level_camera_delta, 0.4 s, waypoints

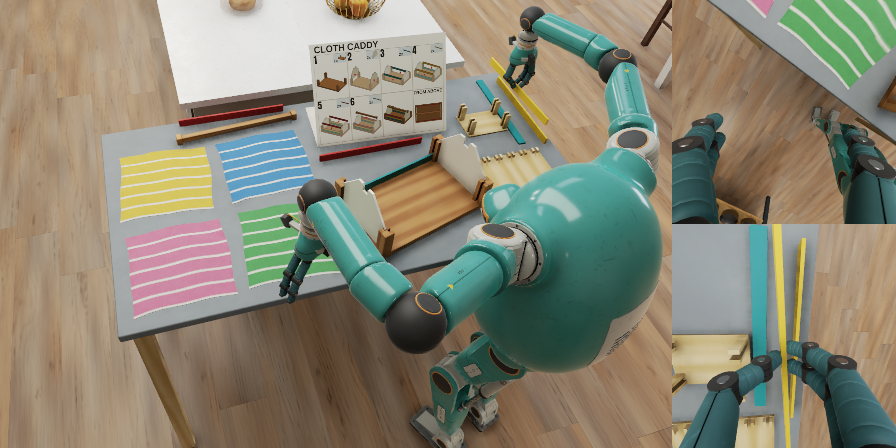R 637 1129 1544, 9 99 4, 92 -10 37, 1, tips 0 -9 145, 12 8 146, -12 8 146. L -2 1013 702, -3 100 0, 66 2 75, 126, tips 0 75 145, 12 -74 147, -12 -74 147. Base. Camera 2090, 4 77 64, 100 -5 0

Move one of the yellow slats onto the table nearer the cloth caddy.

R477485405498445501499t500514493i500489495m500489495 L500501500t500500500 B500500500
